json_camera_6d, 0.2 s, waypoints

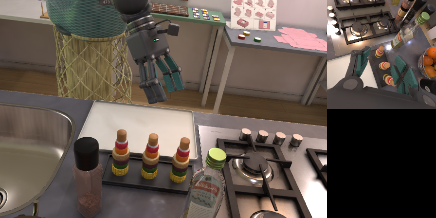R 6 -45 664, 36 91 21, -59 40 -70, 66. Base. Camera 592, 11 -82 -56
{"arm": {"position": [0.006, -0.045, 0.664], "rotation": [0.721, -0.127, -0.681, -0.593, 0.395, -0.701], "gripper": 0.066}, "base": [0.000, 0.000, 0.000]}

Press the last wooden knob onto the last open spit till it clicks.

{"arm": {"position": [-0.003, -0.053, 0.667], "rotation": [0.721, -0.128, -0.681, -0.593, 0.395, -0.701], "gripper": 0.070}, "base": [0.000, 0.000, 0.000]}
